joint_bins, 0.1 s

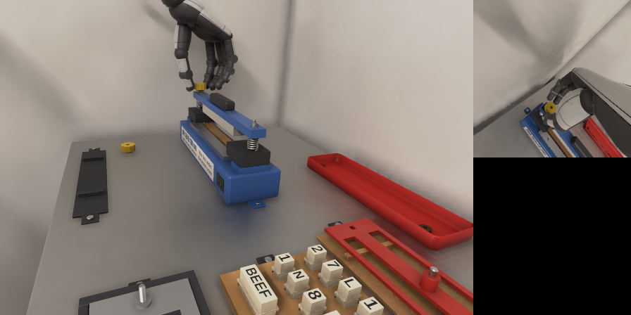R joints -17 19 68 -29 67 0, 729 195 155, 0 0 -100, 100 3 0, 36, tips 22 38 176, 30 94 178, 6 95 177, -18 96 173, -40 98 155. Torso joints 326. Base. Camera 270 -430 266, 64 67 -38, 73 -68 5

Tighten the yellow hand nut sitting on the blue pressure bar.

128 129 126 128 129 128 67 128 128 128 128 128 128 128 128 128 128 128 128 128 128 128 128 128 128 128
